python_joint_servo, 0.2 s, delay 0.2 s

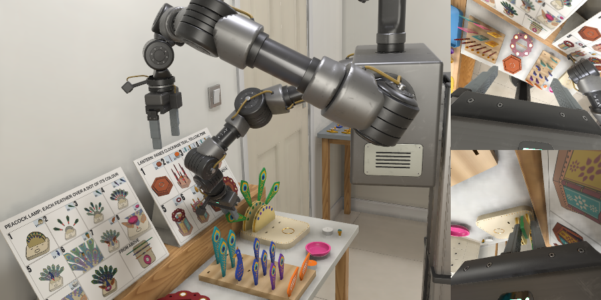R joints 78 -1 -136 50 -79 11 76, 538 -269 858, -19 -50 -84, 93 -36 0, 20. L joints 120 7 -111 73 -83 33 152, 584 113 1245, 0 0 -100, 0 -100 0, 110. Torso joints 856. Base. Camera 100 1225 1571, 27 -92 -29, -96 -27 -6
right.servo_j([1.363, -0.019, -2.369, 0.869, -1.374, 0.193, 1.319])
right.gripper.move(0.020)
left.servo_j([2.099, 0.124, -1.938, 1.275, -1.457, 0.585, 2.657])
left.gripper.move(0.110)
torso.move(0.856)
base.move(0.000, 0.000, 0.000)

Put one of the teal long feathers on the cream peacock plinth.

right.servo_j([1.491, -0.026, -2.313, 1.044, -1.387, 0.232, 1.414])
left.servo_j([2.099, 0.124, -1.937, 1.276, -1.457, 0.584, 2.659])
